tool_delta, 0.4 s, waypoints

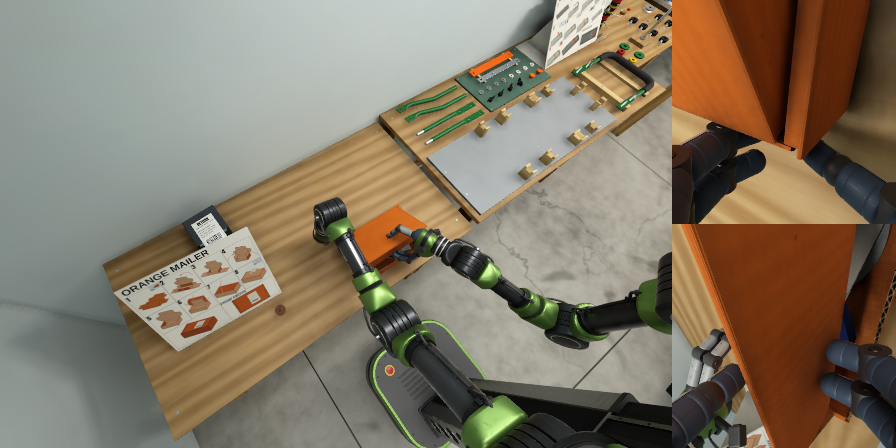R 234 927 346, -62 75 22, 44 57 -69, 49, tips 0 -33 145, 12 35 146, -12 31 146. L 64 1008 411, 42 87 28, -73 50 -47, 21, tips 0 20 145, 12 -19 147, -12 -19 146. Base. Camera 1885, 4 91 41, 100 -5 0

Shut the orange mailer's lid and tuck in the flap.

R505523514448500523482t500505500i500495500m500499500 L499500500500500500501t500500499i500500500m500500500 B500500500
